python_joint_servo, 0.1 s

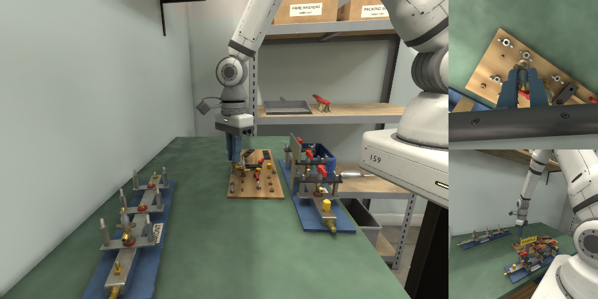R joints 28 34 118 0 28 -48, 468 -214 97, 0 0 -100, 35 -94 0, 12. Torso joints 601. Base. Camera 643 373 320, -23 -92 -31, -97 25 -3
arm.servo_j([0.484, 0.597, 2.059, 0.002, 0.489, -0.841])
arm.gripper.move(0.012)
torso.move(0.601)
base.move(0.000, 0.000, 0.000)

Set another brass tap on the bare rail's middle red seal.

arm.servo_j([0.408, 0.600, 1.947, 0.002, 0.597, -0.545])
arm.gripper.move(0.000)
